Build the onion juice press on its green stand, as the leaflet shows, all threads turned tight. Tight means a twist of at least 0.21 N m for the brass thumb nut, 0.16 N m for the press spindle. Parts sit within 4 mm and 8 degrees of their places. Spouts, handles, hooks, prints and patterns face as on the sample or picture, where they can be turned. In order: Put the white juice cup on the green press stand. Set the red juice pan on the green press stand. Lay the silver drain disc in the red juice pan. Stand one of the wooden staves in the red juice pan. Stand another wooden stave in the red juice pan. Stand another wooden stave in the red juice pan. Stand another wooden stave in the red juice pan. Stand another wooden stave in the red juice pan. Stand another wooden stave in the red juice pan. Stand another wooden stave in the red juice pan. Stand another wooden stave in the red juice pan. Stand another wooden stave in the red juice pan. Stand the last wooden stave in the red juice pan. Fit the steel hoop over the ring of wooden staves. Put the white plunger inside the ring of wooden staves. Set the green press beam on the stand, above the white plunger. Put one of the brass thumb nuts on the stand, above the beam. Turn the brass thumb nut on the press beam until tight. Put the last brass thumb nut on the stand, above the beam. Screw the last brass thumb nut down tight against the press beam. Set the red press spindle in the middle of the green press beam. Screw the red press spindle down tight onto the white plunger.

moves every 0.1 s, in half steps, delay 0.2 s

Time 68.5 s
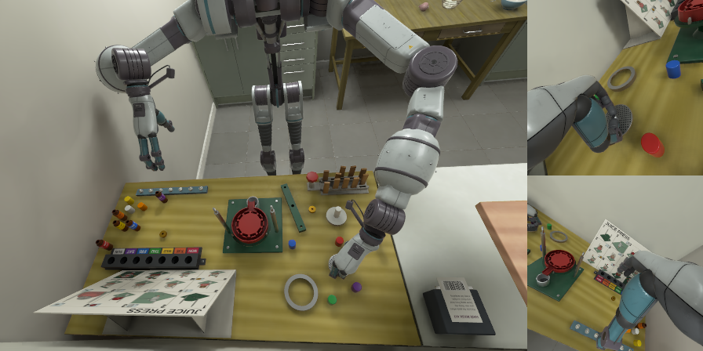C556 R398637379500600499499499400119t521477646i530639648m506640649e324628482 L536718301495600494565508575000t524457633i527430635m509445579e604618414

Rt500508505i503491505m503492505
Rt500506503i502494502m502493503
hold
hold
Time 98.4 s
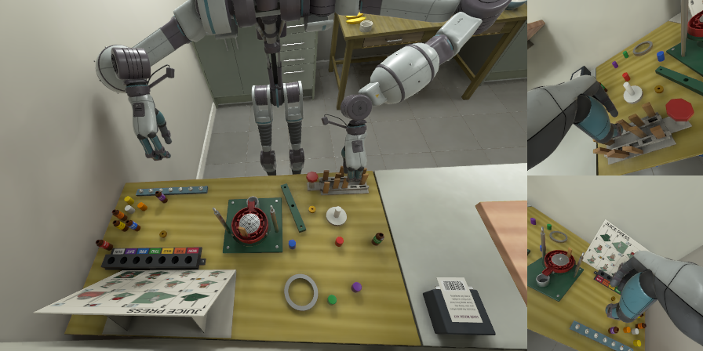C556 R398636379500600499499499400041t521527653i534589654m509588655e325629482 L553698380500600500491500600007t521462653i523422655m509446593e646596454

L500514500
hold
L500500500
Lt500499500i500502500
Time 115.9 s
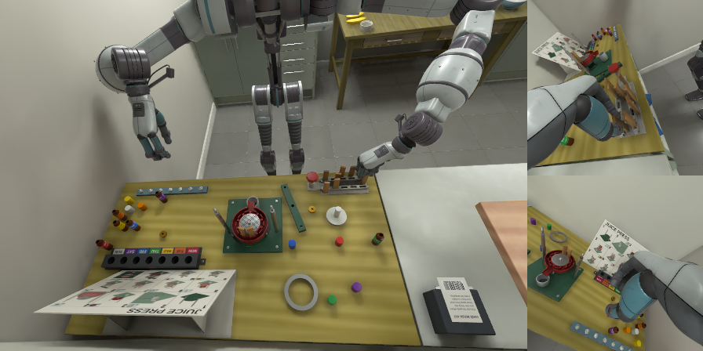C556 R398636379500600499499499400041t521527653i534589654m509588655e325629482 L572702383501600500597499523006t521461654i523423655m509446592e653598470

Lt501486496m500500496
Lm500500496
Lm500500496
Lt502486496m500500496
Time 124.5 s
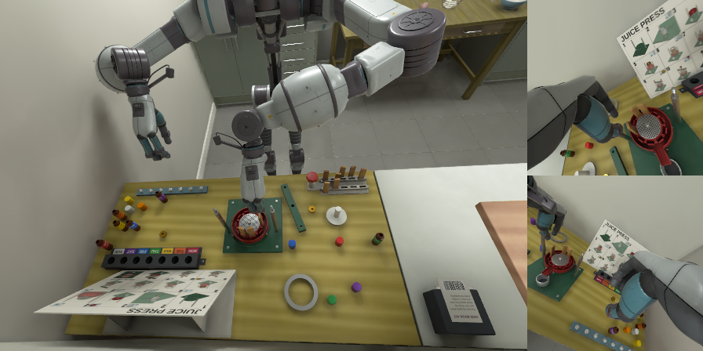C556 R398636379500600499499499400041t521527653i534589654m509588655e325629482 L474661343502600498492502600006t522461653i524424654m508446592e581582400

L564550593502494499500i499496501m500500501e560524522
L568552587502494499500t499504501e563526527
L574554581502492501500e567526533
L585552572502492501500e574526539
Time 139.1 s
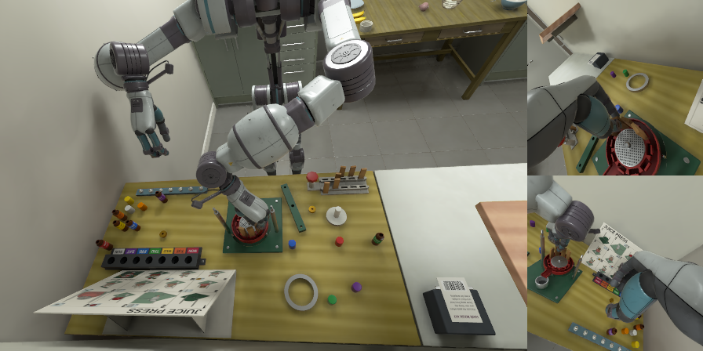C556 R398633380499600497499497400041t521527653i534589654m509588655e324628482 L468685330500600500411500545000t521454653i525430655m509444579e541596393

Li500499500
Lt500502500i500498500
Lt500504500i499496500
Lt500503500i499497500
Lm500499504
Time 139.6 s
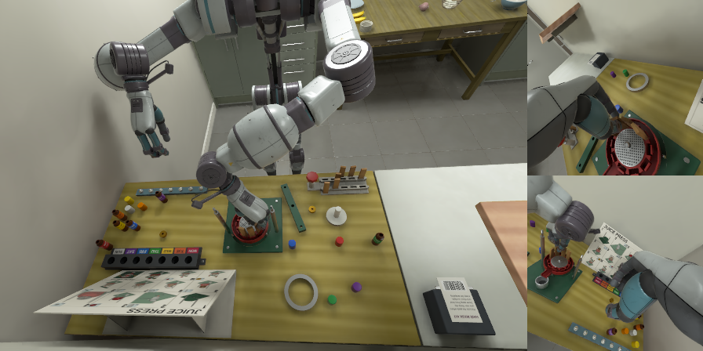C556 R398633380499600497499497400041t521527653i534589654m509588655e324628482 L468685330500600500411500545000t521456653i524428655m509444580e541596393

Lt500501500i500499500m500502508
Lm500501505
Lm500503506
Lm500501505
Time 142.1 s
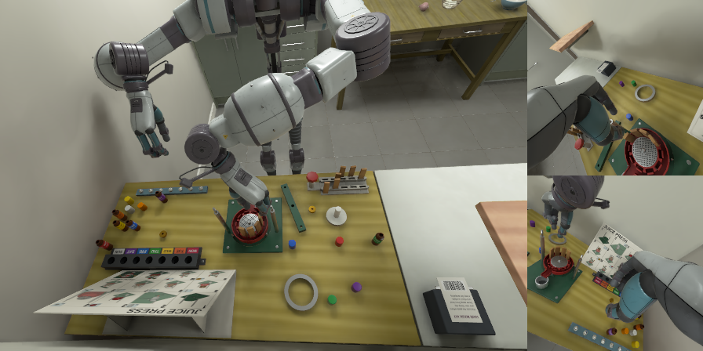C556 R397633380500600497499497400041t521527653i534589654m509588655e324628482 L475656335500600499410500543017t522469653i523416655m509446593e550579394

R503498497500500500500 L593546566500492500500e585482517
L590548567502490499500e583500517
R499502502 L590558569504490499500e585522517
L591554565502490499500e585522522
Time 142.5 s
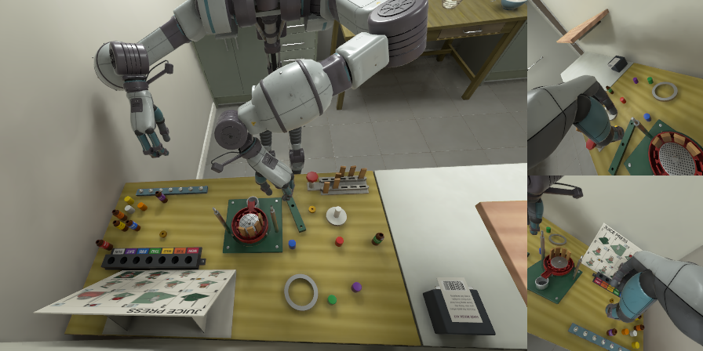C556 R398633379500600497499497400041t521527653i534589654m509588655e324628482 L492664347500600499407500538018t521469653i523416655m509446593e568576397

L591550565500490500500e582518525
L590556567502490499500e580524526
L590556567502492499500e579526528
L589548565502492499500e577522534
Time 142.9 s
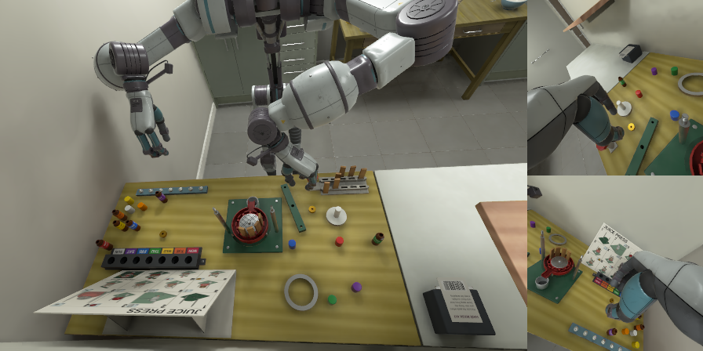C556 R398633380500600497499497400041t521527653i534589654m509588655e324628482 L514677363500600499405500530018t521469653i523416655m509446593e586581402

L590552567502490499500e576524538
L586550562500490500500e572524539
L580548560500492500500e568522539
L572544553502492499500
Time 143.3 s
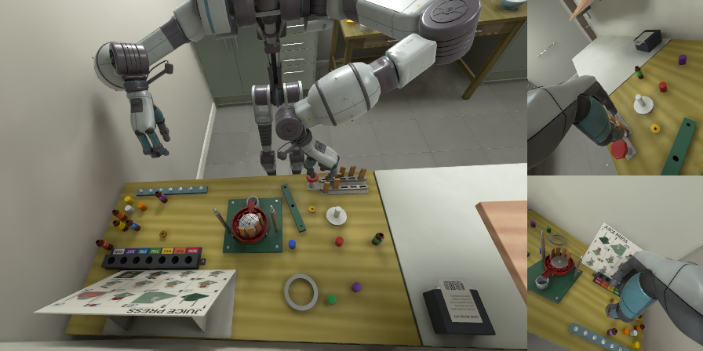C556 R398633379500600497499497400041t521527653i534589654m509588655e324628482 L530686375500600499403500525018t521469653i523416655m509446593e603586410

L560532543
L545526532501496498500e543528532
L530518524500496500500e530524524
L519510512
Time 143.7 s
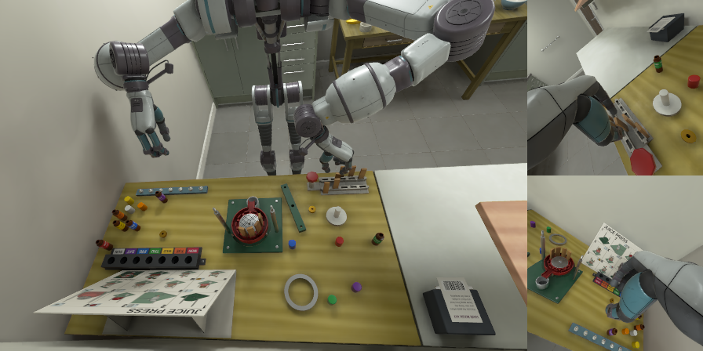C556 R398633380500600497499497400041t521527653i534589654m509588655e324628482 L544694386500600500402500521018t521469653i523416655m509446593e614591418

hold
hold
L498500499
hold
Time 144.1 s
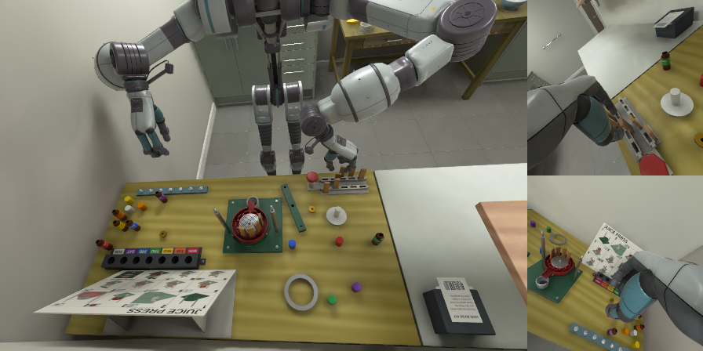C556 R398633380500600497499497400041t521527653i534589654m509588655e324628482 L546695387500600500402500520018t521469653i523416655m509446593e617593420

hold
R500500500
L499504502
L499508502
L499508502
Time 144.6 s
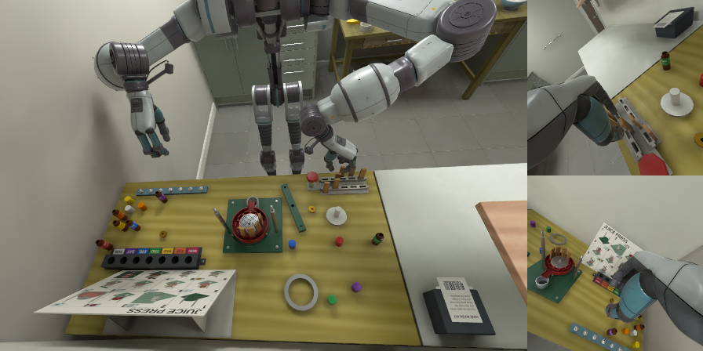C556 R398633379500600497499497400041t521527653i534589654m509588655e324628482 L546696387500600500402500520018t521469653i523416655m509446593e617593420

L500504500
hold
hold
L499512496500498500500
L499524489
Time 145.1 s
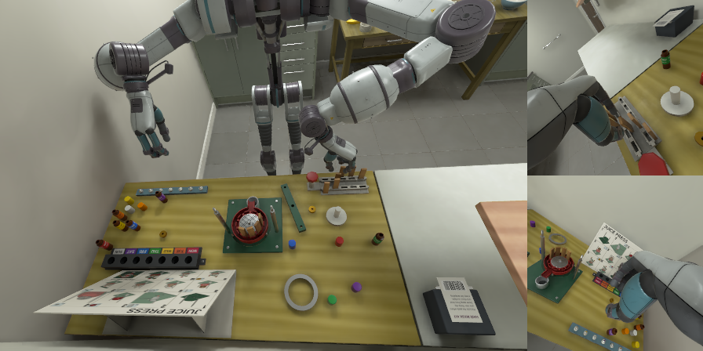C556 R398633379500600497499497400041t521527653i534589654m509588655e324628482 L546697387500600500402500520018t521469653i523416655m509446593e617594420

L500530492
L501526496
hold
L500504500
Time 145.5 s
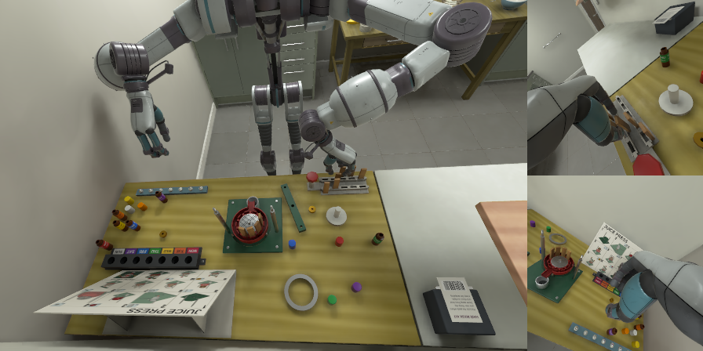C556 R398633379500600497499497400041t521527653i534589654m509588655e324628482 L546701386500600500402500519018t521469653i523416655m509446593e615597419

hold
Lt500498500i500502500
Lt500495500i500505500
L500500500i501505500
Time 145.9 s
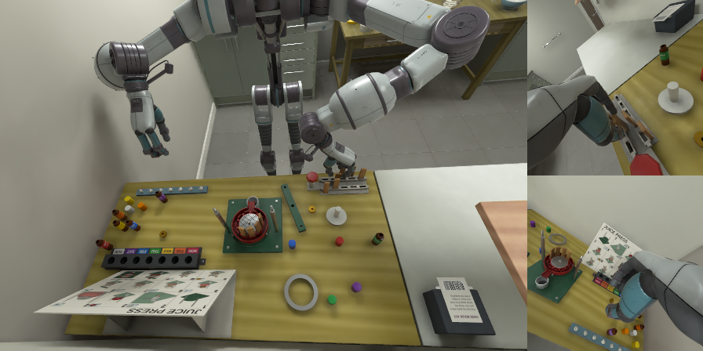C556 R398633380500600497499497400041t521527653i534589654m509588655e324628482 L546703386500600500402500519018t521469653i523416655m509446593e615597418

Lt500496500i501506500
Lt500497500i501505500
Lt500497500i500505500
Lt500496500i501506500
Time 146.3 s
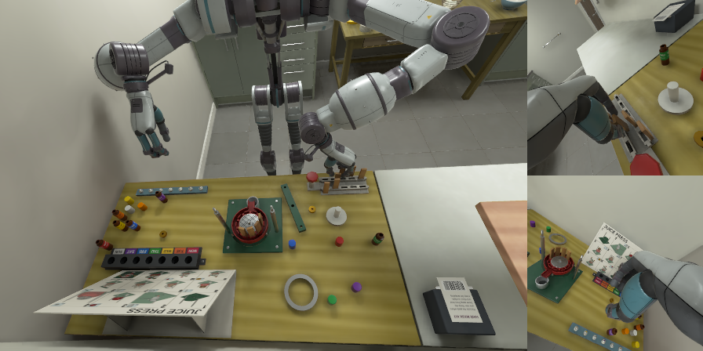C556 R398633379500600497499497400041t521527653i534589654m509588655e324628482 L546703386500600500402500519009t522463653i524422655m509446593e615597418

Lt500497499i500505498m500500499
Lt501491498i502509497m500500496
Lt501486496i502513495
Li502512496m500500496
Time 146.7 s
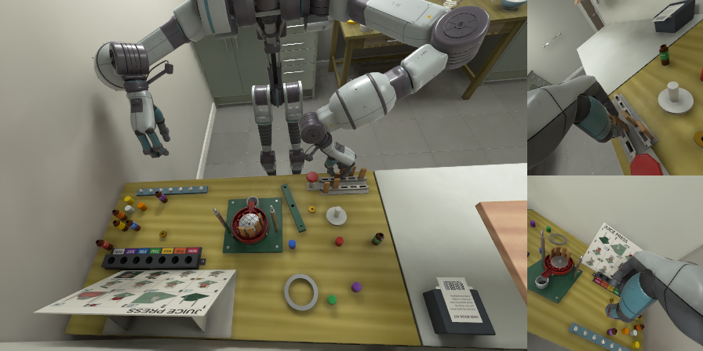C556 R398633379500600497499497400041t521527653i534589654m509588655e324628482 L546703386500600500402500519007t521463653i524425655m509446592e615597418

Lt502486496i502513496m500500496
Lt502486496m500500496
Lm500500496
hold
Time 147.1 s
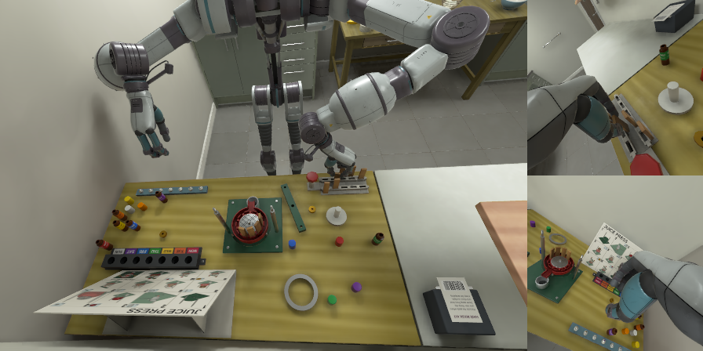C556 R398633379500600497499497400041t521527653i534589654m509588655e324628482 L546703386500600500402500519005t521461653i524425655m509446586e615597418

L500498500i502514496m500500496
L500490500
L500480500t502487497m500500497
L500472500m500499497e502480501
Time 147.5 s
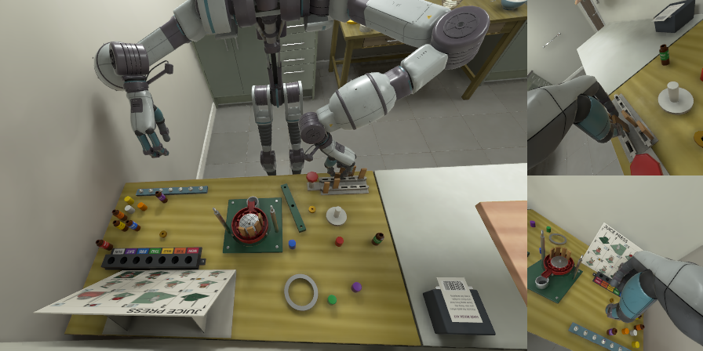C556 R398633379500600497499497400041t521527653i534589654m509588655e324628482 L546702386500600500402500519005t521461653i524425655m509445581e615597419

L500468500
L500460500
L498450499
L498430501e506462508
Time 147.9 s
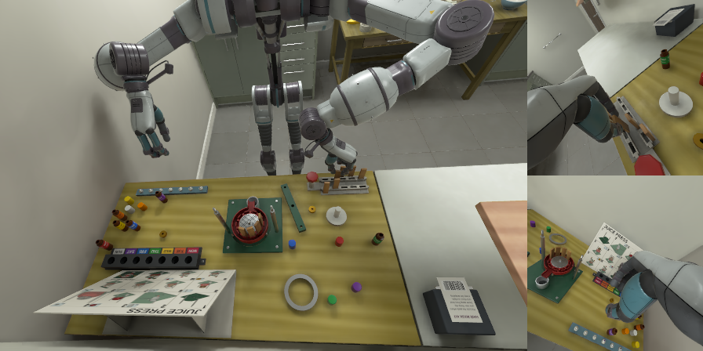C556 R398633379500600497499497400041t521527653i534589654m509588655e324628482 L546696386500600500402500519006t521461653i524425655m509444579e617593419

L490412499502502499500e504450507
L461410490502512499500e482450490
L429430487501524498500e457458470
L401462481500534500500e435474453
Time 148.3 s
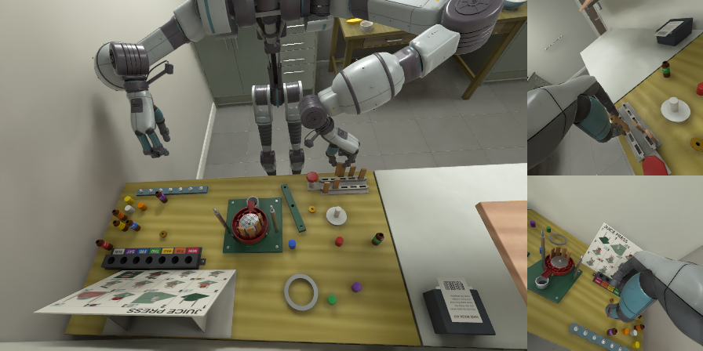C556 R398633379500600497499497400041t521527653i534589654m509588655e324628482 L544680386500600500402500521006t521461653i524425655m509444578e617583420

L389486475500538500500e422486447
L384500475502538501500e416494447
L384502475500540500500e416494454
L388500470499540502500e420494459
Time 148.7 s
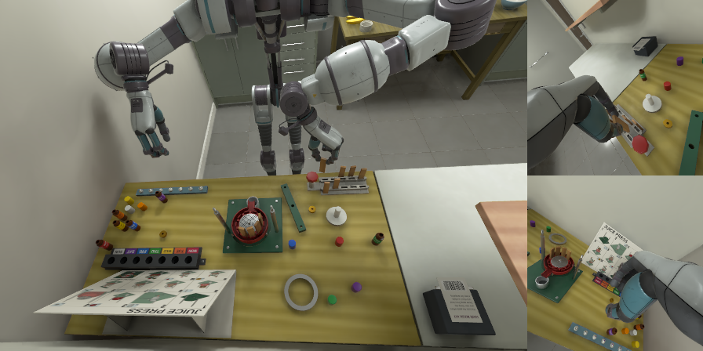C556 R398634379500600497499497400041t521527653i534589654m509588655e324628482 L523673381501600501410501544006t521461653i524425655m509444578e600580409

L391500467499540502500e425494465
L393498459499540502500e428494470
L394494451498542501500e432492475
L396494443499542502500e439494481
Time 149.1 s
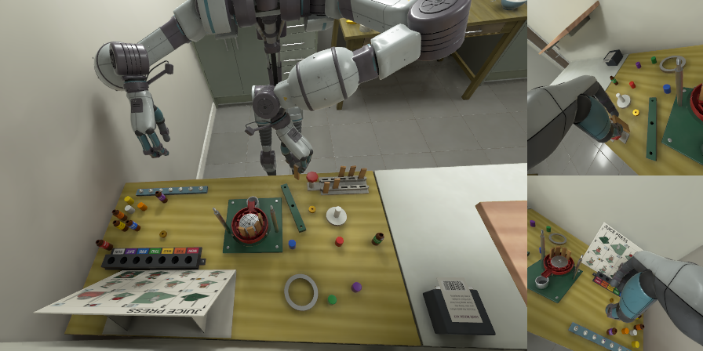C556 R398633380499600497499497400041t521527653i534589654m509588655e324628482 L499673375501600501427500568006t521461653i524425655m509444578e583578401

L402494439499542504500e444494485
L406490432499540504500e450494487
L411492427499540504500e452500487
L412490423497540503500e455502490
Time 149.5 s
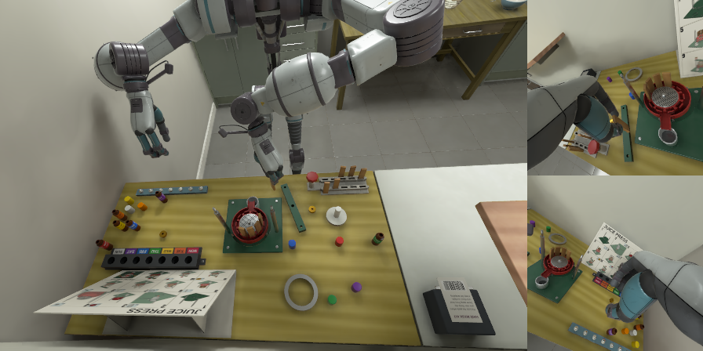C556 R398633379500600497499497400041t521527653i534589654m509588655e324628482 L475671361501600501454499589006t521461653i524425655m509444578e569577397

L416490420497540503500e455504490
L420496426498538501500e457510491
L429506432499534502500e459518492
L447520448497524503500e469522493
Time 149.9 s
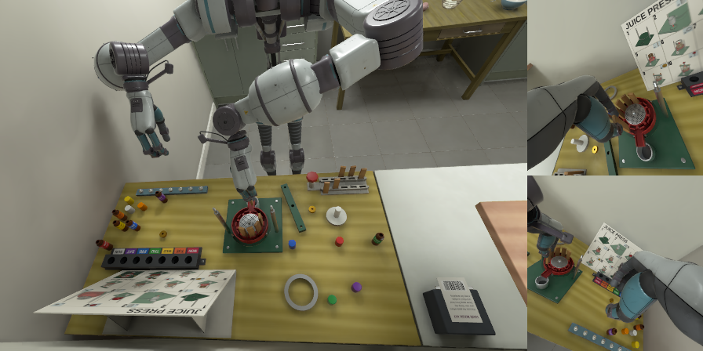C556 R398633379499600497499497400041t521527653i534589654m509588655e324628482 L458670347502600501478499598006t521461653i524425655m509444578e558577395

L469538465497516503500e481530494
L486548483t503487496e491534495
L498534491e498522499
L502520499
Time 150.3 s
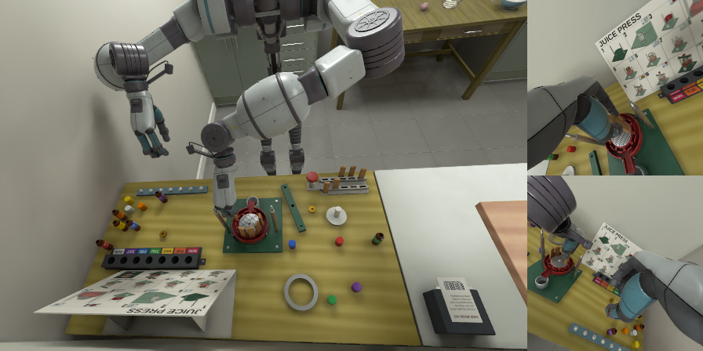C556 R398634379500600497499497400041t521527653i534589654m509588655e324628482 L448676338502600501495499600006t521461653i524425655m509444578e552583393

L502510501499500502500
hold
hold
hold
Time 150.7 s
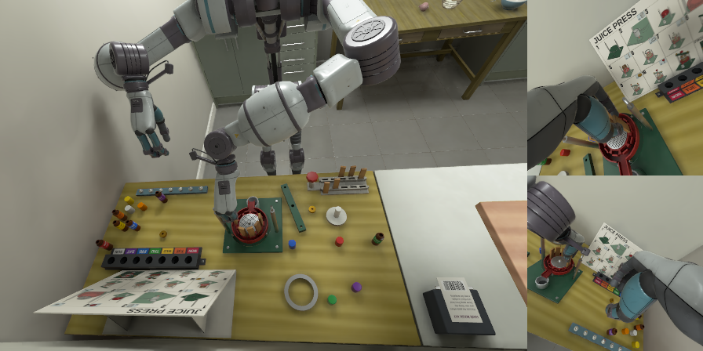C556 R398633380500600497499497400041t521527653i534589654m509588655e324628482 L448679337500600500495500600006t522461653i524425655m509444578e552585393

hold
L501500498
L501502498
hold
hold
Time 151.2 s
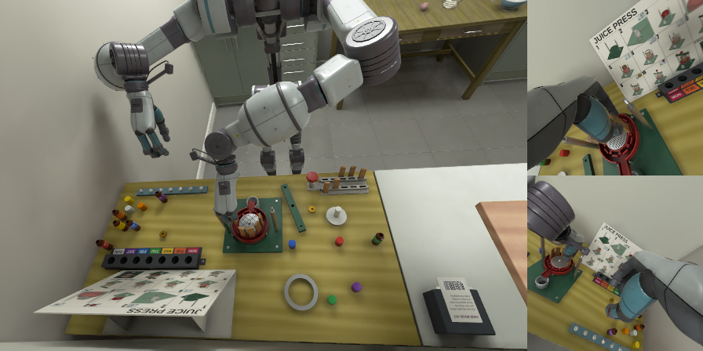C556 R398633379500600497499497400041t521527653i534589654m509588655e324628482 L448679337500600500495500600006t522461653i524425655m509444578e552585393

hold
hold
L500504500496502499500
L500510500494504498500
L499512502
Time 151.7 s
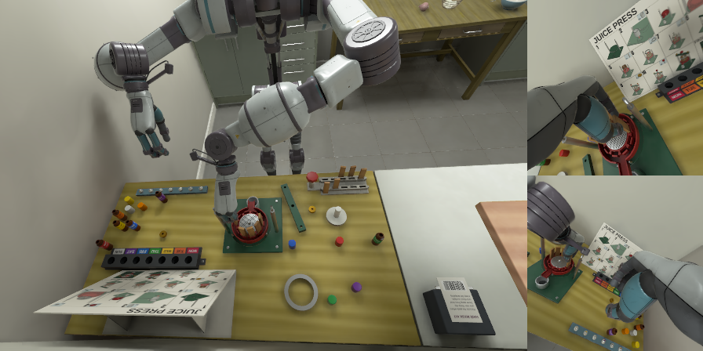C556 R398633379500600497499497400041t521527653i534589654m509588655e324628482 L448680337501600499495501600006t522461653i524425655m509444578e552585393

L500512500498500499500
L500512500
L500514500
L500512500
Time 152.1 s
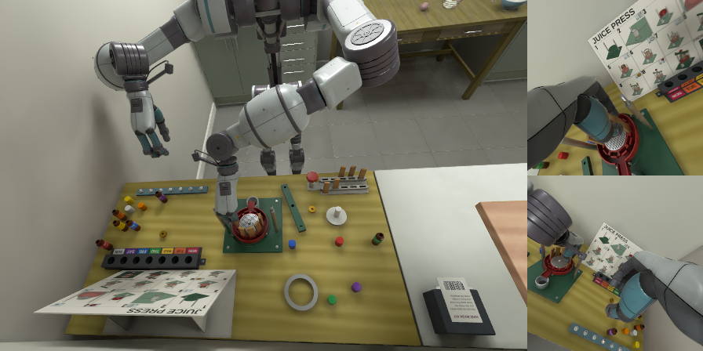C556 R398633379500600497499497400041t521527653i534589654m509588655e324628482 L448683337501600497496503600006t522461653i524425655m509444578e552586393

L500512500
L500512500
L500510500
L500506500
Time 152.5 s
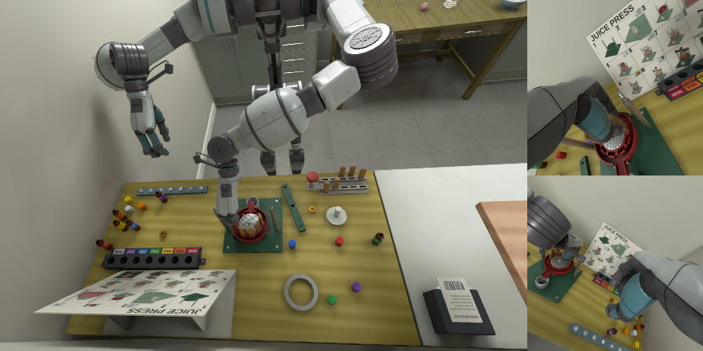C556 R398633379500600497499497400041t521527653i534589654m509588655e324628482 L448685337501600497496503600006t522461653i524425655m509444578e551588393

hold
hold
Lt501493499i501508498
Lt500499500i500501500
Lt500501500i500499500
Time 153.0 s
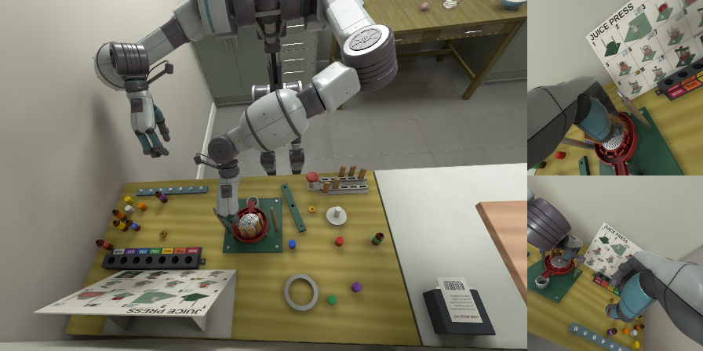C556 R398633380500600497499497400041t521527653i534589654m509588655e324628482 L448685337501600497496503600006t522461653i524425655m509444578e551589393

hold
Lt500501500
Li500499500
Lt501503500i500497500
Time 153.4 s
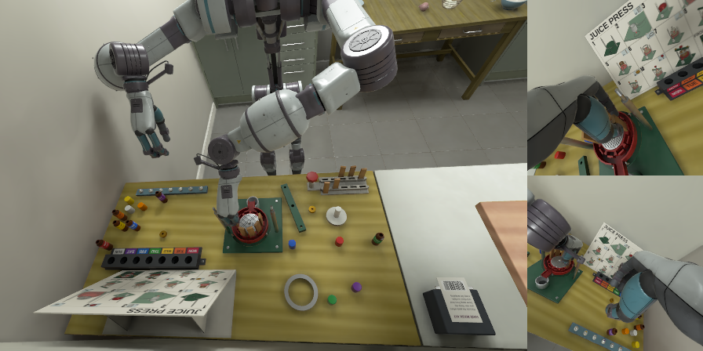C556 R398633379500600497499497400041t521527653i534589654m509588655e324628482 L448686337501600497496503600009t522463653i524423655m509444578e551589393

Li500497499
Lt500502500i499497500m500501503
Lt499500500m500500507
Lt499499500m500500507
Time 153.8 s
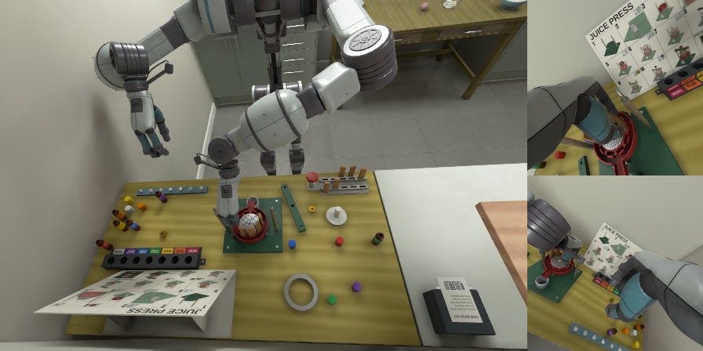C556 R398633379500600497499497400041t521527653i534589654m509588655e324628482 L448686337501600497496503600013t522466653i524420655m509445580e551589393

Lm500503506
Lm500502505
Lm500501504
L500490500m500500503e498488499
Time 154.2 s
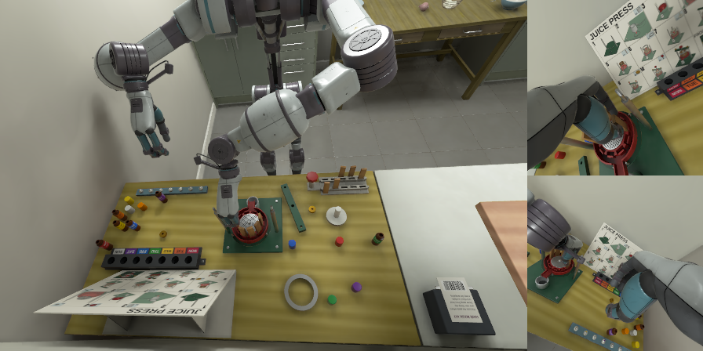C556 R398633379500600497499497400041t521527653i534589654m509588655e324628482 L448686337501600497496503600011t522465653i523419655m509447588e551589393

L500470500m500499503e502474501
L514458510t500497500i500503499m500498503
L546466533i501506499m500499501
L576482552t499500500i500502500m500499501e579474514
